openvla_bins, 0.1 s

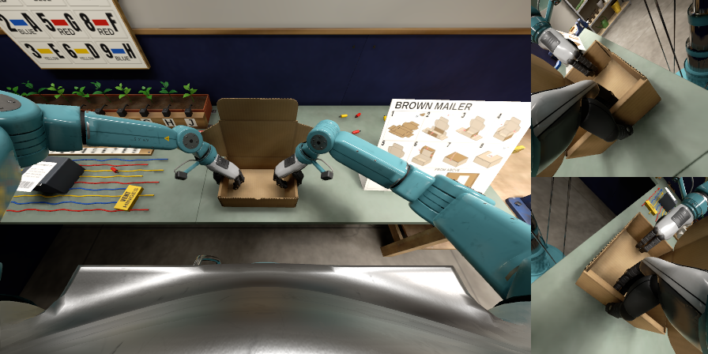R 84 25 614, 22 54 81, -97 8 21, 24, tips 15 25 124, 21 63 124, 4 65 124. L -131 28 630, -13 53 84, -99 -12 -7, 28, tips 15 -26 125, 21 -70 126, 4 -68 126. Base. Head 0 57. Camera 566, 0 -54 -84

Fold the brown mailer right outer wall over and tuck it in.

128 128 128 128 128 128 0 129 132 125 128 125 126 129 126 127 128 128 128 128 128 128 82 128 128 128 128 128 128 128 128 128 128 128 128 128 128
